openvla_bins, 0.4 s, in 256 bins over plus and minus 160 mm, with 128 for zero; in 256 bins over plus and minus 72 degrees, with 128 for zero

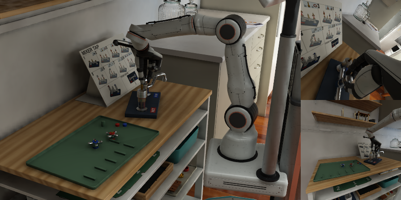R -28 -100 2027, -1 92 40, 37 -37 85, 21, tips 20 42 176, 34 86 179, 8 83 178, -14 60 79, -31 59 72. Base. Camera 857, 1 -92 -40

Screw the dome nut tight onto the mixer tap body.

127 128 129 128 107 118 49 126 118 130 129 136 130 128 134 130 128 128 128 128 128 128 128 128 128
